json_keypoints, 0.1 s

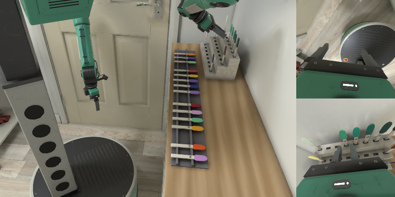R 728 -100 979, 69 -46 -56, -56 -83 -1, 27. L 175 253 526, 0 0 -100, -2 -100 0, 110. Camera -77 -839 1412, 39 68 -62, 88 -48 1
{"right": {"points": [645.7, -44.5, 1046.0, 741.2, -80.9, 978.9, 714.8, -119.6, 978.6]}, "left": {"points": [175.0, 253.3, 645.7, 174.2, 188.2, 525.8, 176.1, 318.2, 525.7]}}

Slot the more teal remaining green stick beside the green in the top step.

{"right": {"points": [612.7, -23.3, 1068.8, 699.7, -54.2, 988.7, 673.2, -92.9, 988.5]}, "left": {"points": [174.9, 253.2, 645.7, 174.2, 188.1, 525.8, 175.9, 318.1, 525.7]}}
